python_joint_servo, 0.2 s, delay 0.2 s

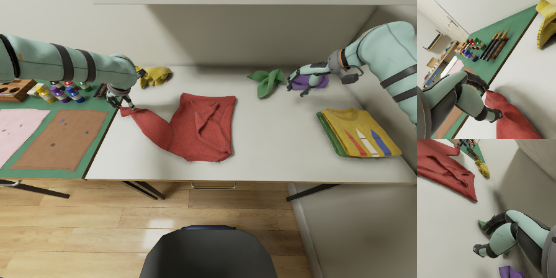R joints 67 68 -30 80 117 -86 0, 635 -316 892, 0 0 -100, 69 72 0, 33, tips 13 16 104, 17 62 106, 3 62 105. L joints 120 57 -125 83 109 -87 151, 632 338 815, 0 0 -100, -26 -97 0, 50, tips 13 -8 104, 18 -71 105, 3 -71 105. Torso joints 133. Base. Head 0 41. Camera 220 0 1223, 53 0 -85, 0 -100 0
right.servo_j([1.170, 1.188, -0.518, 1.400, 2.047, -1.503, -0.002])
right.gripper.move(0.033)
right.move_thumb(0.013, 0.016, 0.104)
right.move_index(0.017, 0.062, 0.106)
right.move_middle(0.003, 0.062, 0.105)
left.servo_j([2.089, 0.995, -2.181, 1.451, 1.905, -1.526, 2.639])
left.gripper.move(0.050)
left.move_thumb(0.013, -0.008, 0.104)
left.move_index(0.018, -0.071, 0.105)
left.move_middle(0.003, -0.071, 0.105)
torso.move(0.133)
base.move(0.000, 0.000, 0.000)
head.move(0.001, 0.722)

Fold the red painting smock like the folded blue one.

right.servo_j([1.170, 1.189, -0.518, 1.402, 2.047, -1.503, -0.001])
right.move_middle(0.003, 0.063, 0.105)
left.servo_j([2.107, 1.029, -2.169, 1.477, 1.878, -1.520, 2.585])
left.move_thumb(0.013, -0.008, 0.105)
left.move_middle(0.003, -0.072, 0.105)
head.move(0.000, 0.722)
